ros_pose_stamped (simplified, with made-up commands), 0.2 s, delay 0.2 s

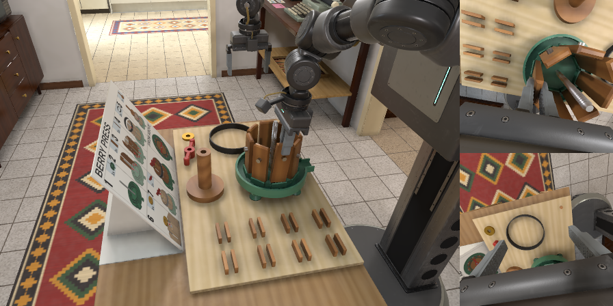R 486 -333 232, 0 0 -100, -100 0 0, 110. L 475 32 177, 7 -1 -100, 0 -100 1, 11. Base. Camera 741 681 672, -15 -79 -60, -98 19 1
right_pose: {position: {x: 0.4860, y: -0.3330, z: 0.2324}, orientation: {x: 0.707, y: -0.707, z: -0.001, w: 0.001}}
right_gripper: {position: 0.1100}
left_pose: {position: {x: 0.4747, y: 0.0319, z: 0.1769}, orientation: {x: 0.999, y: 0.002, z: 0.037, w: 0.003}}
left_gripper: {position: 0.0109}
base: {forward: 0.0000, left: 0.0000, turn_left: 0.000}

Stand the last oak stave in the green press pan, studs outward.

right_pose: {position: {x: 0.4858, y: -0.3334, z: 0.2324}, orientation: {x: 0.708, y: -0.707, z: -0.001, w: 0.001}}
left_pose: {position: {x: 0.4757, y: 0.0317, z: 0.1705}, orientation: {x: 1.000, y: 0.003, z: 0.025, w: 0.003}}
left_gripper: {position: 0.0000}
